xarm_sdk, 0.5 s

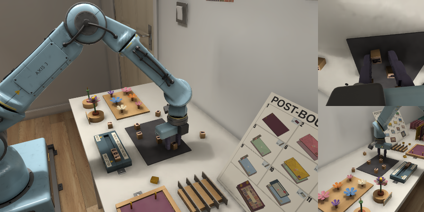R 608 -75 28, 0 0 -100, -99 -12 0, 32. Camera 269 -642 549, 37 78 -49, 90 -43 -1
arm.set_servo_cartesian([608.0, -74.8, 28.4, -179.9, -0.1, -82.9])
arm.set_gripper_position(378)

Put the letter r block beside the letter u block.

arm.set_servo_cartesian([607.5, -74.5, 29.0, -179.9, 0.0, -82.9])
arm.set_gripper_position(154)
